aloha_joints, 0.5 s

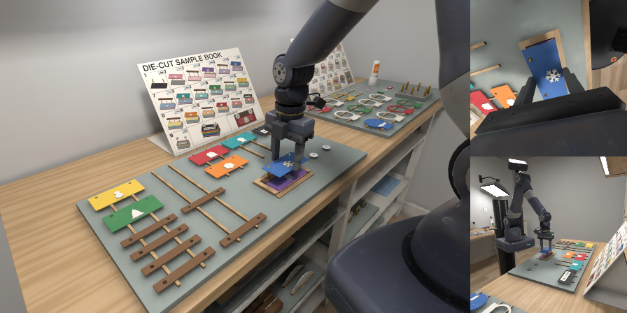R joints -10 36 103 0 42 79, 445 68 73, 0 0 -100, -93 -36 0, 57. Torso joints 499. Base. Camera -64 402 428, 81 -31 -50, -37 -93 -2
[-0.176, 0.623, 1.789, -0.005, 0.726, 1.385, 0.52, 0.499, 0.000, 0.000, 0.000]

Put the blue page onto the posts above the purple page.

[-0.177, 0.693, 1.797, -0.006, 0.648, 1.387, 0.48, 0.499, 0.000, 0.000, 0.000]
